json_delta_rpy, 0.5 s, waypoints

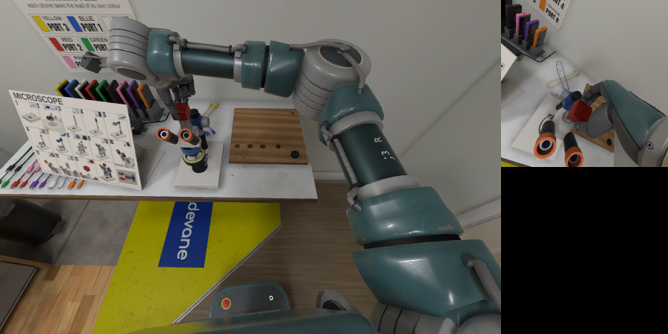R 585 145 282, 2 -2 -100, 99 -14 2, 36, tips 15 20 124, 24 71 126, 6 71 125, -10 42 56, -22 42 51. Base. Head -6 55. Camera 124 -8 619, 57 -6 -82, -10 -99 0

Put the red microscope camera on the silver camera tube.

{"arm": {"position": {"x": -0.3, "y": -4.1, "z": -1.9}, "grip": 0.22, "thumb": {"thumb_x": 2.5, "thumb_y": 28.7, "thumb_z": -8.0}, "index": {"index_x": -1.7, "index_y": -15.5, "index_z": -4.1}, "middle": {"middle_x": 0.0, "middle_y": -13.5, "middle_z": -4.2}, "ring": {"ring_x": -0.1, "ring_y": 0.2, "ring_z": -0.4}, "little": {"little_x": 0.7, "little_y": -0.9, "little_z": 0.8}}, "base": {"forward": 0.2, "left": 0.0, "turn_left": 0.0}}
